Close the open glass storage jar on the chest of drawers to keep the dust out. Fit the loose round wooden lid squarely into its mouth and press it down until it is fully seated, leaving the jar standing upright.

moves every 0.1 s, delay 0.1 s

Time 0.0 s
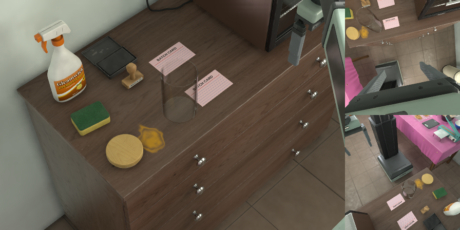C553 R574738475500600499573500568110e575671451

hold
R490500499
R475500497
R460500495500499500500
R449500494
R443500493
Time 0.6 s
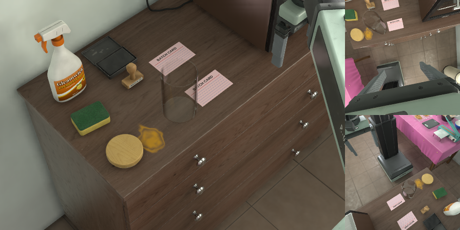C553 R559738473500600499573500568110e562671449

R441500493500499501500
R441500493
R441500493500499501500
R442500493500499501500
R442500493500499501500
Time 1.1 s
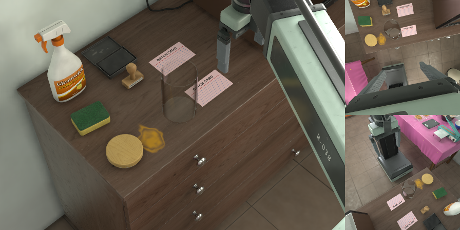C553 R529738470501600500572500570110e537671446

R441500493500499501500
R441500493500499501500
R442500493500499501500
R442500493500499501500
R441500493500499501500
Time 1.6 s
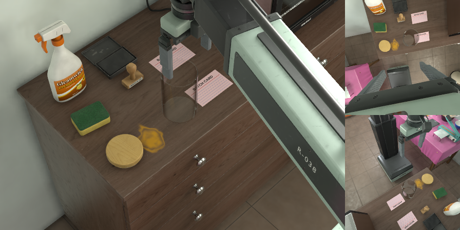C553 R498738466501600500571500571110e511671444

R442500493500498501500
R442500493
R443500493
R452500494
R466500496500499501500
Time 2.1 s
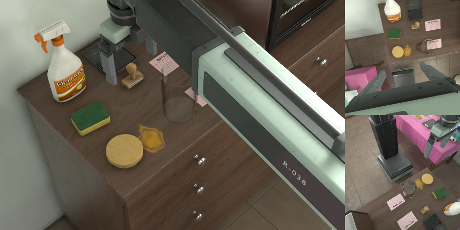C553 R471738462501600500569499572110e489671443

R482500498
hold
R499500500
hold
hold
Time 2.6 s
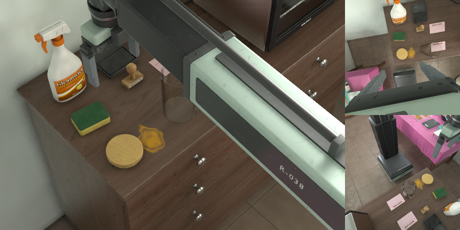C553 R464738462500600500569500573110e481671443

hold
R500502500
R500506500e500506500
R500511500e500511500
R500515500e500515500
R500519500e500519500
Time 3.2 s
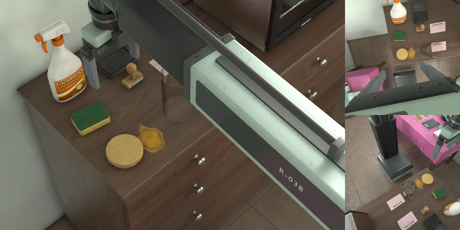C553 R464741462500600500569500573110e481675443

R500522500e500521500
R500526500e500523500
R500530500e500523500
R500529500e500523500
R500529500e500523500
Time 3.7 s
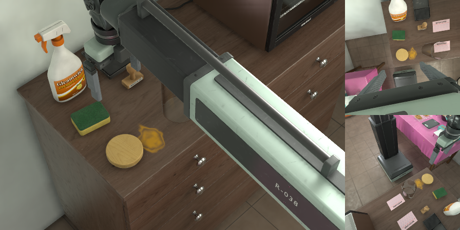C553 R464751462500600500569500573110e481684443

R500529500e500523499
R500530500e500523499
R500530500e500523499
R500529500e500523499
R501529500e500523499
